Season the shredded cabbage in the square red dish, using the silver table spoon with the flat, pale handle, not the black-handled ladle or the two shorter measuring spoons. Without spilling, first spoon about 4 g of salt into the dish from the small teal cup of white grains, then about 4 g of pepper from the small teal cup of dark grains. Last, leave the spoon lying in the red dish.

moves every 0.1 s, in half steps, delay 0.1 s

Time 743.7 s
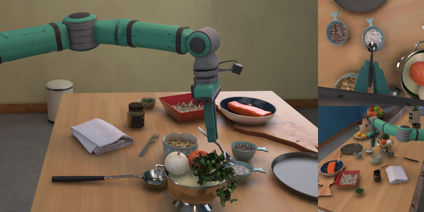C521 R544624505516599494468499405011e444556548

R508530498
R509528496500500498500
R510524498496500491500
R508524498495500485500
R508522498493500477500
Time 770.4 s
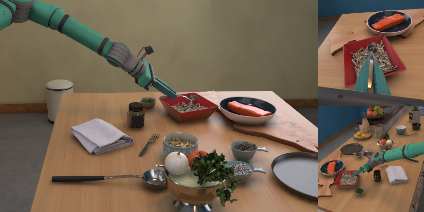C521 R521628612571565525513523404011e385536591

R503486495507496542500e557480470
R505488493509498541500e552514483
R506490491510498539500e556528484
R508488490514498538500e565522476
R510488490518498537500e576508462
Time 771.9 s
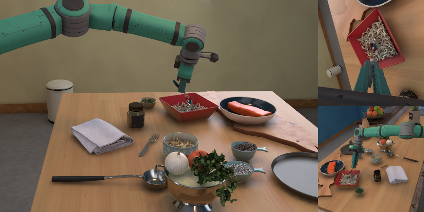C521 R527619605492580559477556420011e437547555

R502498502503500505500
R501500504
R499500504502500500500
R498500502
R501500496
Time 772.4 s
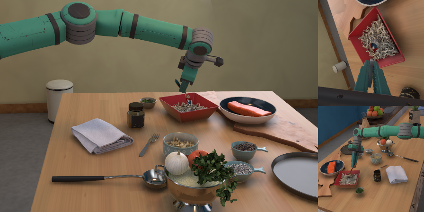C521 R527619605487578562474557422011e441550551

hold
hold
R500500502
hold
hold
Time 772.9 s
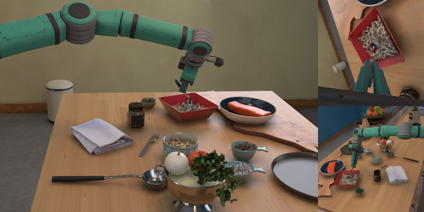C521 R528619605487578562474557422011e441550551

hold
hold
R498498500
hold
hold
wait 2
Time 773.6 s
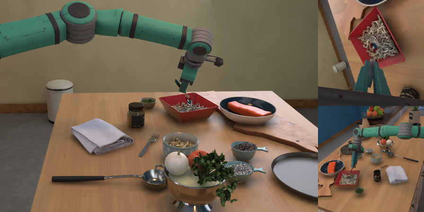C521 R527618605488578562474557422011e441550551

hold
hold
hold
R500500500
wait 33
R500500500500496498500
R500502502499492494500
R501506506500488490500
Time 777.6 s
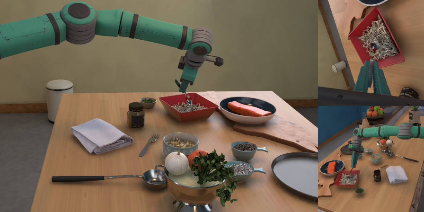C521 R527619605487578561476557422011e441550551

R502506510501482485500
R504508509500476482500
R504510509499472478500
R502512512501470475500
R502512512501472475500
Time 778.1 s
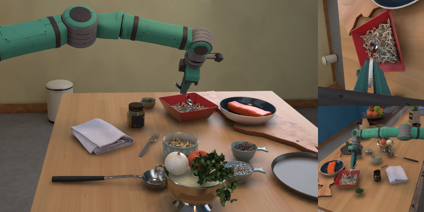C521 R528621607488580558506559420011e442553551

R504512511501472473500
R504512511501472473500
R506512511501474473500
R506514511501474473500
R505514513501474473500
